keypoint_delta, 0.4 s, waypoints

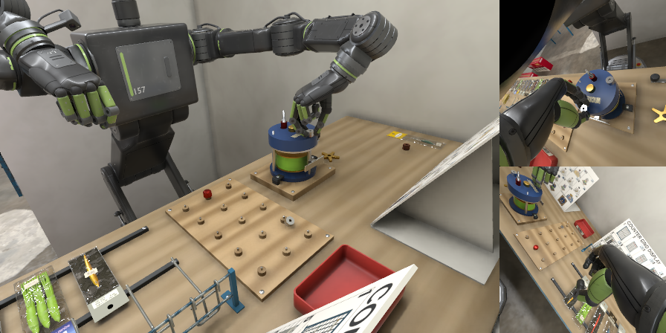R -279 174 468, 0 100 0, 92 0 -40, 13, tips 18 27 106, 18 67 108, 6 43 74, -10 40 66, -22 39 60. L 124 262 618, 0 100 1, 99 0 -14, 9, tips 14 -36 124, 24 -58 125, 7 -60 125, -10 -43 56, -22 -41 51. Base. Camera 408, -3 49 87, 100 7 0

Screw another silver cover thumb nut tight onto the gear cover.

R500500499495501502503501499t500499500i500501500m500500500r500500500l500500499 L501496498507500515493501486t500505500i500495500m500495500r500500500l501501501 B500500500
